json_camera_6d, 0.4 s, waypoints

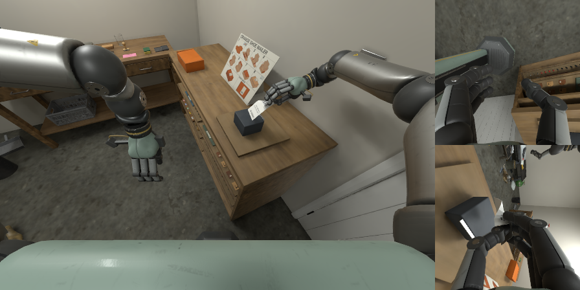R 226 -196 632, -89 37 27, -44 -49 -75, 0, tips 0 -3 143, 23 1 145, 0 9 147, -23 -1 143. L -200 76 471, 0 75 66, 0 -66 75, 50, tips 0 34 145, 23 -33 146, 0 -33 146, -23 -33 146. Base. Head 0 53. Camera 594, 0 -60 -80
{"right": {"position": [0.226, -0.196, 0.632], "rotation": [0.145, 0.787, -0.600, -0.439, -0.492, -0.752], "gripper": 0.000, "thumb": [0.000, -0.003, 0.143], "index": [0.023, 0.001, 0.145], "middle": [0.000, 0.009, 0.147], "ring": [-0.023, -0.001, 0.143]}, "left": {"position": [-0.200, 0.076, 0.471], "rotation": [-1.000, -0.004, -0.001, 0.002, -0.657, 0.754], "gripper": 0.050, "thumb": [0.000, 0.034, 0.145], "index": [0.023, -0.033, 0.146], "middle": [0.000, -0.033, 0.146], "ring": [-0.023, -0.033, 0.146]}, "base": [0.000, 0.000, 0.000], "head": [0.001, 0.921]}

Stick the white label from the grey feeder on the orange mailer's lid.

{"right": {"position": [0.226, -0.196, 0.633], "rotation": [0.146, 0.786, -0.601, -0.439, -0.493, -0.751], "gripper": 0.000, "thumb": [0.000, 0.006, 0.138], "index": [0.023, 0.001, 0.144], "middle": [0.000, -0.007, 0.139], "ring": [-0.023, 0.000, 0.143]}, "left": {"position": [-0.199, 0.076, 0.472], "rotation": [-1.000, -0.004, -0.002, 0.001, -0.656, 0.754], "gripper": 0.050, "thumb": [0.000, 0.035, 0.145], "index": [0.023, -0.033, 0.146], "middle": [0.000, -0.033, 0.146], "ring": [-0.023, -0.033, 0.146]}, "base": [0.015, 0.113, -0.209], "head": [0.001, 0.921]}
